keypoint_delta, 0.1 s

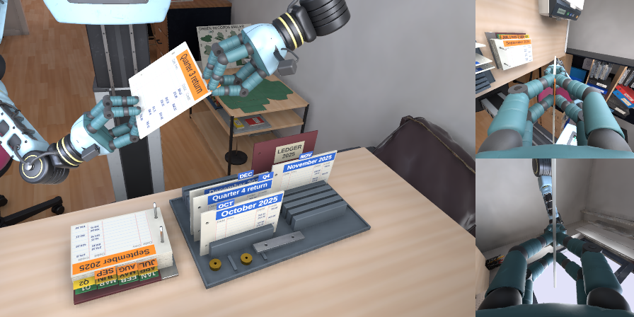R -176 329 592, 82 -53 21, -48 -84 -24, 0, tips 19 -8 131, 19 7 131, -19 7 132, -19 -8 131. L -27 250 564, -81 55 -20, -50 -83 -25, 0, tips 18 6 130, 19 -6 130, -19 -6 130, -19 6 130. Base. Camera 1438, 4 59 81, 100 -6 0

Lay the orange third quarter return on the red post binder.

R500500500t500525484i500465473m500462470r500536472 L501500500498495499503503501t500494497i500509494m500510494r500492495 B500500500
